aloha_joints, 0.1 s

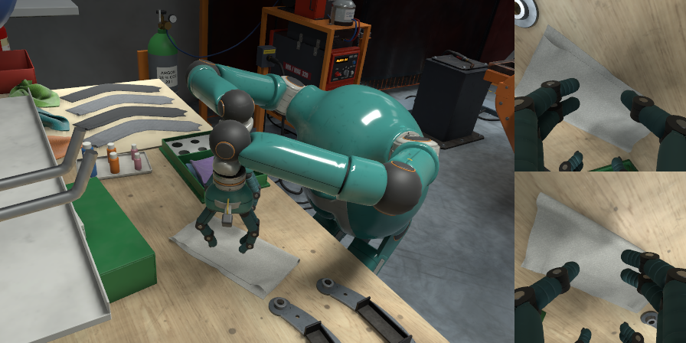R joints 133 36 -76 82 -73 92 117, 497 56 88, 3 6 -100, -76 65 2, 44, tips 0 -31 146, 12 30 147, -12 30 147. L joints 125 57 -75 76 -74 101 9, 577 153 88, -5 -3 -100, 76 -64 -2, 44, tips 0 31 145, 12 -30 147, -12 -30 147. Torso joints 374. Base. Camera 978 697 654, -56 -66 -51, -79 61 7
[2.182, 0.989, -1.313, 1.328, -1.285, 1.756, 0.160, 0.35, 0.000, 0.031, 0.145, 0.012, -0.030, 0.147, -0.012, -0.030, 0.147, 2.315, 0.622, -1.322, 1.434, -1.280, 1.606, 2.043, 0.35, 0.000, -0.031, 0.146, 0.012, 0.030, 0.147, -0.012, 0.030, 0.147, 0.374, 0.000, 0.000, 0.000]

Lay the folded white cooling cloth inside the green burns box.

[2.171, 0.964, -1.305, 1.332, -1.297, 1.755, 0.045, 0.35, 0.000, 0.031, 0.145, 0.012, -0.030, 0.147, -0.012, -0.030, 0.147, 2.323, 0.610, -1.339, 1.462, -1.283, 1.583, 2.214, 0.35, 0.000, -0.031, 0.146, 0.012, 0.030, 0.147, -0.012, 0.030, 0.147, 0.374, 0.000, 0.000, 0.000]
